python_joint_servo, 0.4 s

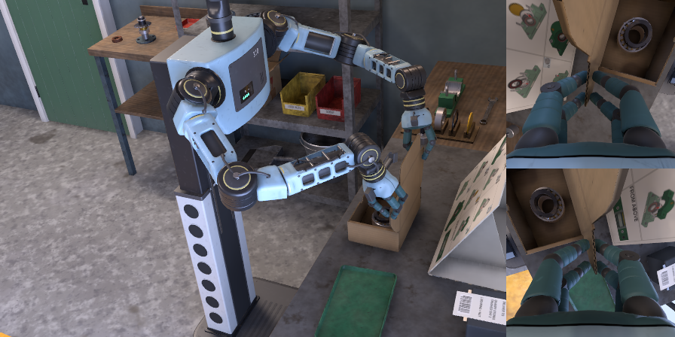R joints 56 38 -63 91 65 -74 60, 557 -123 172, 24 27 -93, 95 -28 16, 0, tips 19 -8 132, 19 9 132, -19 13 131, -19 -7 131. L joints 56 39 -61 89 67 -74 53, 565 145 171, 23 -28 -93, -96 -23 -17, 1, tips 19 9 132, 19 -8 131, -19 -11 132, -19 6 132. Torso joints 842. Base. Camera 908 -1331 1160, -44 71 -55, 88 45 -13
right.servo_j([0.983, 0.657, -1.091, 1.587, 1.135, -1.287, 1.051])
right.gripper.move(0.000)
right.move_thumb(0.019, -0.008, 0.132)
right.move_index(0.019, 0.009, 0.132)
right.move_middle(-0.019, 0.013, 0.131)
right.move_ring(-0.019, -0.007, 0.131)
left.servo_j([0.978, 0.681, -1.063, 1.547, 1.172, -1.289, 0.931])
left.gripper.move(0.001)
left.move_thumb(0.019, 0.009, 0.132)
left.move_index(0.019, -0.008, 0.131)
left.move_middle(-0.019, -0.011, 0.132)
left.move_ring(-0.019, 0.006, 0.132)
torso.move(0.842)
base.move(0.000, 0.000, 0.000)

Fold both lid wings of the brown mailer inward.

right.servo_j([0.960, 0.632, -1.058, 1.602, 1.122, -1.364, 1.397])
right.move_thumb(0.019, 0.005, 0.124)
right.move_index(0.019, -0.013, 0.121)
right.move_middle(-0.019, -0.008, 0.121)
right.move_ring(-0.019, 0.010, 0.121)
left.servo_j([0.960, 0.661, -1.037, 1.559, 1.168, -1.356, 1.272])
left.gripper.move(0.000)
left.move_thumb(0.018, -0.005, 0.124)
left.move_index(0.019, 0.010, 0.121)
left.move_middle(-0.019, 0.011, 0.120)
left.move_ring(-0.019, -0.012, 0.121)
